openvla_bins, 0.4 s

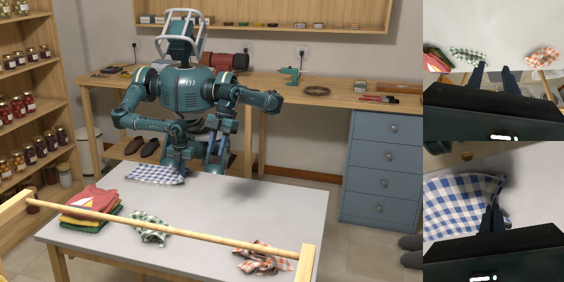R -130 136 1721, 1 91 41, 95 12 -29, 3. L 16 34 1407, -22 97 12, 76 25 -60, 36. Base. Camera 1661, -2 -91 -41

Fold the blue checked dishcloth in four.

125 116 123 127 130 124 0 128 128 128 128 128 128 84 128 128 128
